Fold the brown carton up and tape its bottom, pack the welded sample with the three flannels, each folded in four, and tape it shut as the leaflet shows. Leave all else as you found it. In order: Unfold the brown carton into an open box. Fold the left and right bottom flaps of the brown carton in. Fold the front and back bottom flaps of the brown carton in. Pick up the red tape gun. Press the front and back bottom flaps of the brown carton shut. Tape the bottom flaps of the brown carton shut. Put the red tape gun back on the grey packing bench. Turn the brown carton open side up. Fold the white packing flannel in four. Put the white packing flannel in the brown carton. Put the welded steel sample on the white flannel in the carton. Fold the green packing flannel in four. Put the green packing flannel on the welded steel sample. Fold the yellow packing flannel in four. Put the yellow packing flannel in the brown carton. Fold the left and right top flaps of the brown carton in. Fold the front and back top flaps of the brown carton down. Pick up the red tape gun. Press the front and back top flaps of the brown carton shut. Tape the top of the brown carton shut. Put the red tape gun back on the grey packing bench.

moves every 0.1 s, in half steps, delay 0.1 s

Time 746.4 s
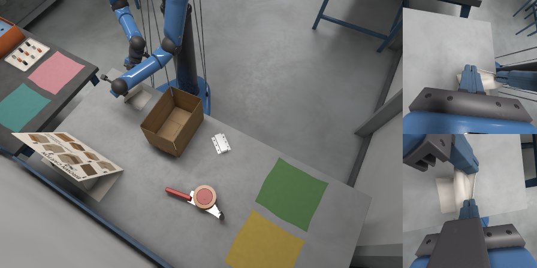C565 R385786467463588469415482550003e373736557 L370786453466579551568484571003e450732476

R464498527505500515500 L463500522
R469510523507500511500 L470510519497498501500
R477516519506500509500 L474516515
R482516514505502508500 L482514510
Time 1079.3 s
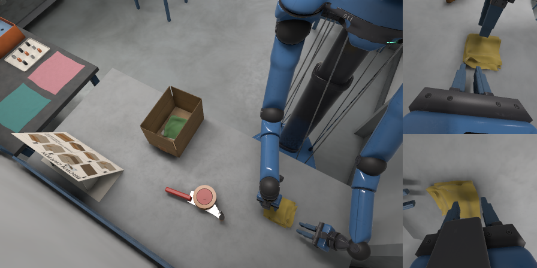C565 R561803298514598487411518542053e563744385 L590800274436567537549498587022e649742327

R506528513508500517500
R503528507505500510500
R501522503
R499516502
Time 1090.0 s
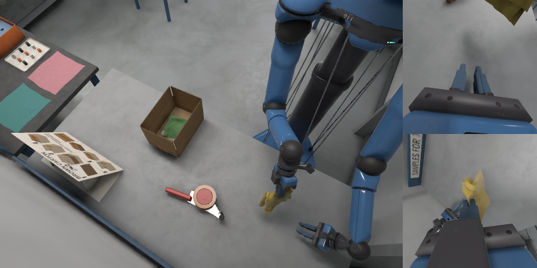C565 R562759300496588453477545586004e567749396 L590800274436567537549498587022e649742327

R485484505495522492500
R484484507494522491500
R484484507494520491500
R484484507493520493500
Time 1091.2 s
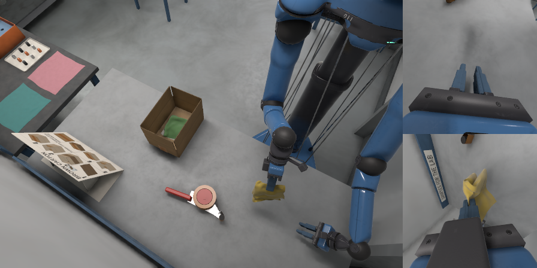C565 R551749304489582444527557578004e565750400 L590800274436567537549498587022e649742327

R483484508495522492500
R484486507495520492500
R488488504494516494500
R491490504496512495500
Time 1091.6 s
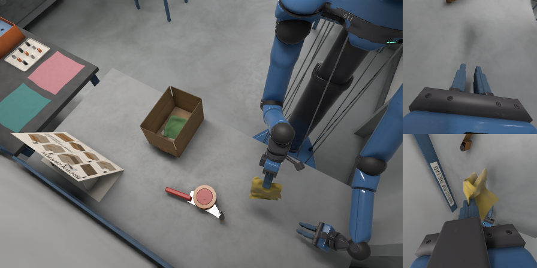C565 R548745306485581443542557570004e565750400 L590800274436567537549498587022e649742327

R492492505498510496500
R494496501498506496500
R497498501498502499500
hold
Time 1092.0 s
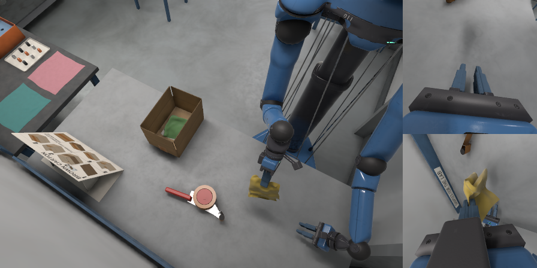C565 R546744307484580442549558565004e564750400 L590800274436567537549498587022e649742327

hold
hold
L500498500
R500492500e500492500 L500490500e500492500
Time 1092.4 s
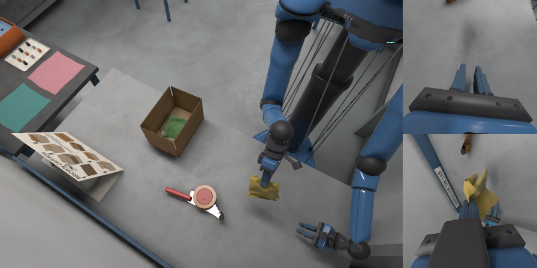C565 R546744307483580442549558565004e564750400 L590800274436567537549498587022e649742327

R500476500e500476500 L500476500e500476500
R502460501e499462497 L499462502e500464500
R502450501e499458494 L501452503e501460503
R500450500e499458494 L502450501e501460503
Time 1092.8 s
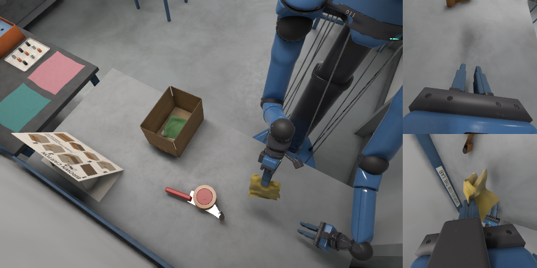C565 R546739307483580442549558565004e564745400 L589795274436567537549498587022e649738327

R499456502e499458497 L500456500e500460500
R499464502e501460503 L498462499e499458497
R500476500e501464510 L500474500e498460496
hold
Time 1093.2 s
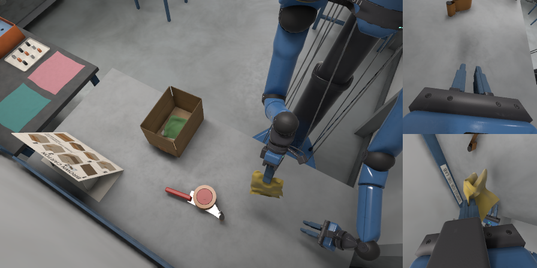C565 R546730307483580442549558565004e564736399 L590786274436567537549498587022e649729327

hold
hold
hold
hold
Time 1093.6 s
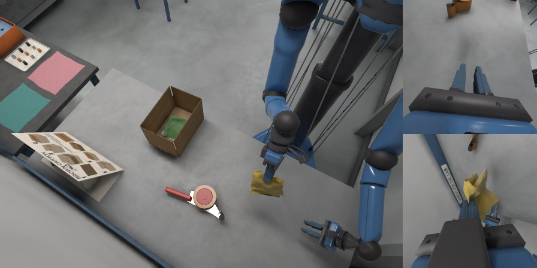C565 R546728307483580442549558565004e564734400 L590784274436567537549498587022e649726327

hold
hold
hold
hold
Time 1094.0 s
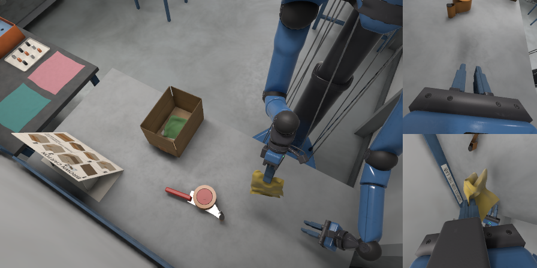C565 R546728307483580442549558565004e564734400 L590784274436567538549498587022e649726327

hold
hold
hold
B500498500
B499493500
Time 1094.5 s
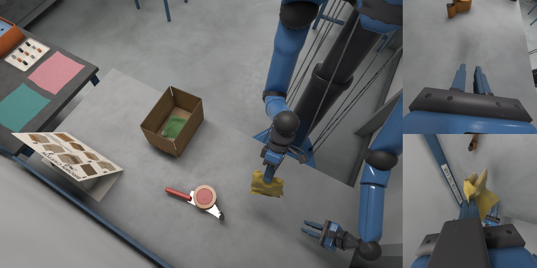C565 R546728307483580442549558565004e564734400 L590784274436567538549498587022e649726327

R499498502 B498487501
B497481501
B496475500
B496470501
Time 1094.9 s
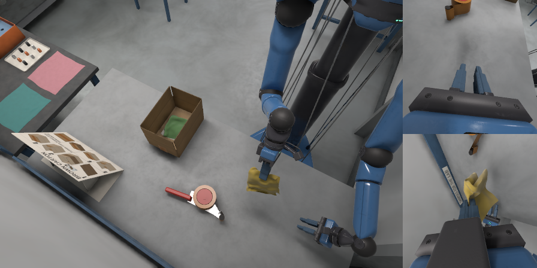C565 R543728309483580442549558566004e560734403 L586784277436567537549498587022e645726330

B495465501
B494460501
B494456502
B493452502
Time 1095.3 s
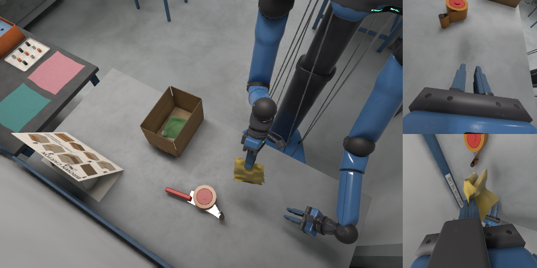C565 R528728321484580442548558566004e548734413 L572784288436567537549498587022e633726340

B492449502
B492446502
B493444502
B492442502
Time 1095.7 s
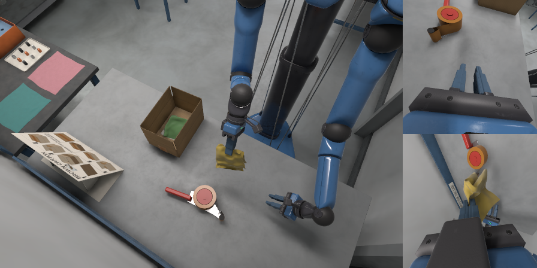C565 R511728335484580442548558566004e530734427 L555784303436567537548498588022e615726354

B491442502
B491442502
B492442502
B492442502
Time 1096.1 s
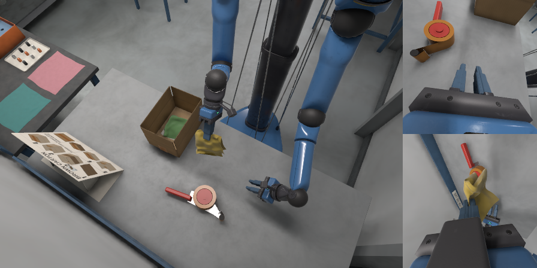C565 R490728351484580442548558566004e510734443 L535784319435567536548498588022e595726371

B492445501
B492447501
B493450502
B494453502
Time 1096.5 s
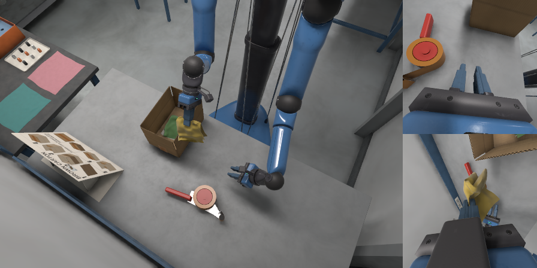C565 R471728366485580441547558566004e490734458 L515784334435567536547498588022e576726386

B494458501
B494462501
B495467501
B496472501
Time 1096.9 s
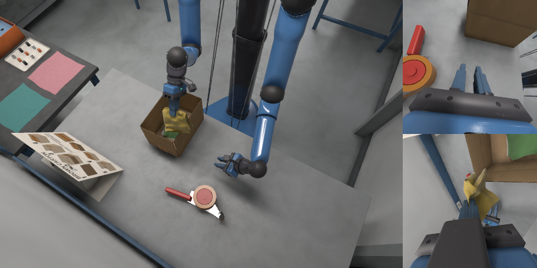C565 R457728377485580441547558567004e475734470 L501784345435567536547498588022e561726399

B497477501
B498483501
B499489500
hold
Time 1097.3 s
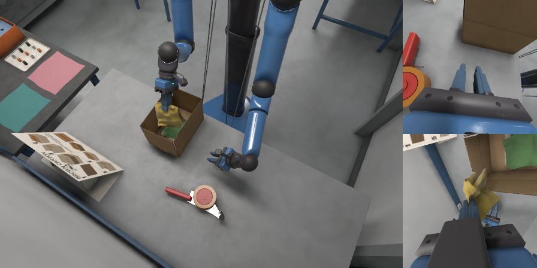C565 R449728383485580441547558567004e466734476 L494784351435567535547498588022e552726405

hold
hold
hold
hold
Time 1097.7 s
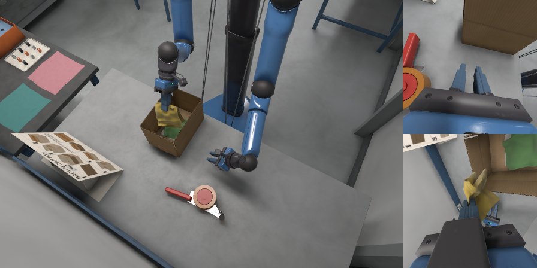C565 R449728383485580441547558567004e465734477 L494784351435567536547498588022e551726406

hold
hold
hold
hold
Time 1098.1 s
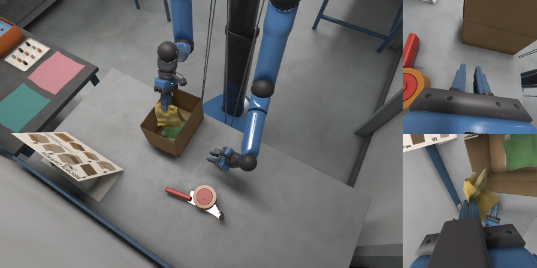C565 R449728383485580441547558567004e465734477 L494784351435567536547498588022e551726406

hold
hold
hold
hold
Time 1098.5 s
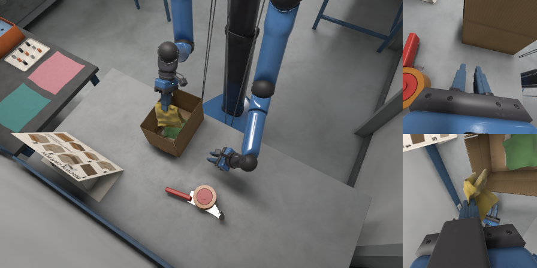C565 R449728383485580441547558567004e465734477 L494784351435567536547498588022e551726406

hold
hold
hold
hold
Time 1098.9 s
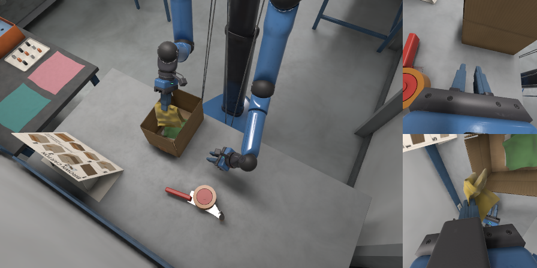C565 R449728383485580441547558567004e465734477 L494784351435567536547498588022e551726406

hold
hold
R494500506
R490502513500502500500
R483506520501502498500
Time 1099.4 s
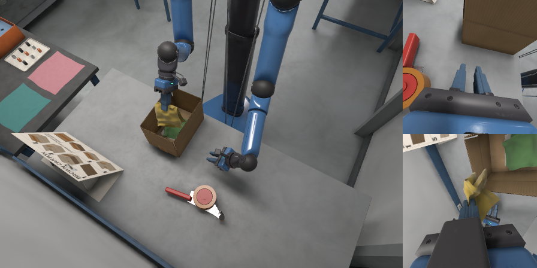C565 R449728383485580441547558567004e465734477 L494784351435567536547498588022e551726406

R478508524501502498500
R477516526503502499500
R480526525504504498500
R487538518505502496500
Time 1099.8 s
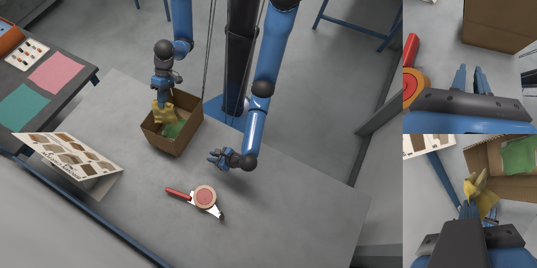C565 R445729387485580442548557567004e464735481 L494784351435567536547498588022e551726406

R497546508507500497500
R501550503507500497500
R500550500507498497500
R500548500508498495500
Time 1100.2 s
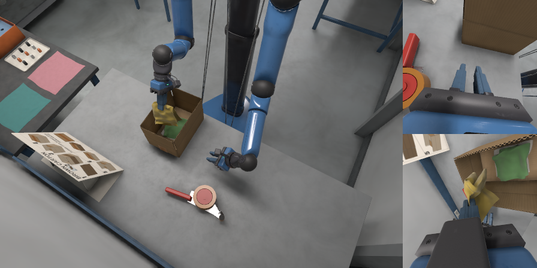C565 R443738390486583446550553569004e465735486 L494784351435567536547498588022e551726406

R500548500508498495500
R500548500508498495500
R499548497509500494500
R498546496509500494500
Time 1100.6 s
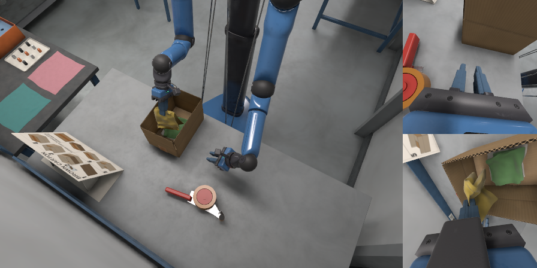C565 R443750390490586451550547572004e465736488 L494784351435567536547498588022e551726406

R497546493510498495500
R495546490511496493500
R493546489512498491500
R495546490513498494500
